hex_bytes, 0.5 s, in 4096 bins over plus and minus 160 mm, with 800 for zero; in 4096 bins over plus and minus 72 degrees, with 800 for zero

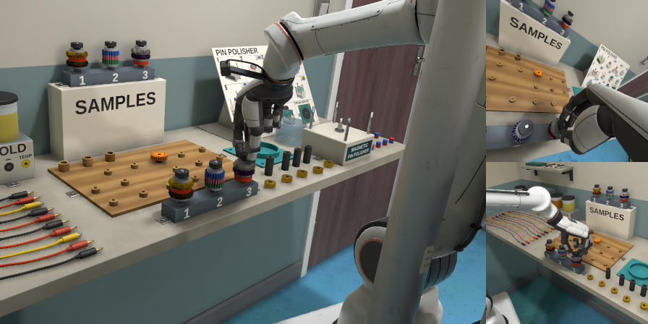R 48 368 1011, 1 100 -2, -23 2 97, 14, tips 18 51 175, 35 88 177, 8 85 178, -14 58 85, -30 57 76. Base. Camera 463, 4 36 93, 100 -10 0

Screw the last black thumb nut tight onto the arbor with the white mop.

8028017FA7FA7F7BB1FFF8127C781F80281D80E8038108087F881B7D87F880D7E1800800800
